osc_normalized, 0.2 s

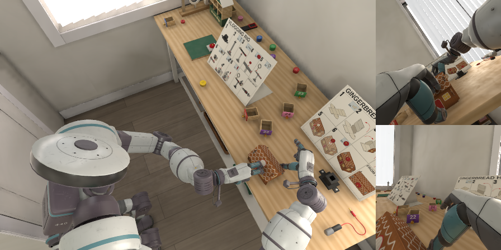R 913 -61 844, 1 68 -73, 74 49 46, 78, tips 21 -9 153, 21 125 154, 9 54 93. L 719 -83 824, 65 -1 -76, -76 1 -65, 55, tips 21 -20 153, 30 -96 155, 6 -95 154. Base. Camera 392 -378 1915, 11 52 -85, 94 -34 -9

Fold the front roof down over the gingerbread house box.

[0.000, 0.000, 0.000, 0.000, 0.000, 0.000, -0.32, 0.001, -0.006, 0.000, 0.000, 0.000, 0.000, 0.000, 0.000, 0.000, 0.005, 0.004, -0.006, 0.000, 0.000, 0.000, 0.06, 0.000, 0.000, 0.000, 0.000, 0.000, 0.000, 0.000, -0.007, -0.001, 0.000, 0.000, 0.000]
